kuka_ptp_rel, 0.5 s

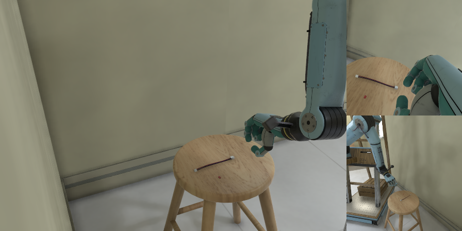R joints -69 62 27 129 34 -75 3, 307 480 553, 1 41 -91, 74 61 28, 8, tips 17 30 106, 18 64 108, 6 43 75, -10 40 66, -21 39 60. Torso joints 426. Camera -532 308 1154, 78 36 -51, 40 -92 -4

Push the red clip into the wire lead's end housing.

PTP_REL {A1 -3.82, A2 2.42, A3 0.31, A4 -12.80, A5 12.71, A6 13.27, A7 -14.61}
GRIP(8.6)
